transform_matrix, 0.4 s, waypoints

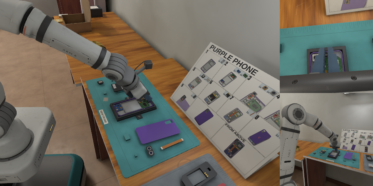R 629 75 38, 57 23 -79, 36 -93 0, 5. Base. Camera 529 -441 513, 9 75 -66, 100 -7 6
matrix: 0.734 0.364 0.573 0.629 0.285 -0.931 0.227 0.075 0.616 -0.003 -0.788 0.038; gripper: 0.005
base: 0.000 0.000 0.000

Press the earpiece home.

matrix: 0.732 0.365 0.575 0.625 0.281 -0.931 0.233 0.073 0.620 -0.009 -0.784 0.031; gripper: 0.008
